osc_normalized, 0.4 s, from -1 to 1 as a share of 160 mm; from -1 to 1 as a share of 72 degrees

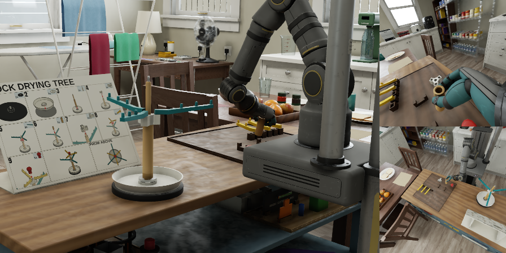R 400 -177 124, 57 -58 -58, -79 -59 -18, 18, tips 13 22 105, 17 53 105, 4 54 105. Base. Camera -729 1270 495, 69 -69 -21, -70 -71 2

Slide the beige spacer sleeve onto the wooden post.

[0.068, 0.288, 0.184, 0.089, -0.257, -0.237, 0.93, 0.005, 0.019, -0.009, 0.002, -0.006, -0.006, 0.000, 0.000, 0.000, 0.000, 0.000, 0.000]
